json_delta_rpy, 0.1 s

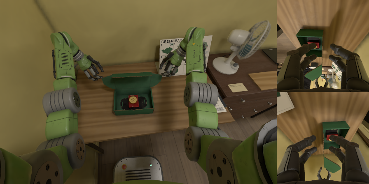R 619 -200 248, -2 42 -91, -100 0 3, 36, tips 19 -26 147, 18 26 146, -18 26 147, -18 -26 147. L 618 207 248, -3 -42 -90, 100 1 -3, 36, tips 18 26 146, 18 -26 147, -18 -26 146, -18 26 146. Base. Camera 105 -5 817, 54 -3 -84, -6 -100 0

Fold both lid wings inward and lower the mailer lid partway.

{"right": {"position": {"x": -1.1, "y": 5.5, "z": -11.8}, "grip": 0.22, "thumb": {"thumb_x": 0.0, "thumb_y": 3.1, "thumb_z": 0.0}, "index": {"index_x": 0.0, "index_y": -2.6, "index_z": 0.0}, "middle": {"middle_x": 0.0, "middle_y": -3.2, "middle_z": 0.0}, "ring": {"ring_x": 0.0, "ring_y": 2.6, "ring_z": 0.0}}, "left": {"position": {"x": -1.7, "y": -5.5, "z": -11.7}, "rotation": {"roll": 0.0, "pitch": -0.3, "yaw": 0.0}, "grip": 0.24, "thumb": {"thumb_x": 0.0, "thumb_y": -2.0, "thumb_z": 0.0}, "index": {"index_x": 0.0, "index_y": 2.4, "index_z": 0.0}, "middle": {"middle_x": 0.0, "middle_y": 2.4, "middle_z": 0.0}, "ring": {"ring_x": 0.0, "ring_y": -1.9, "ring_z": 0.0}}}
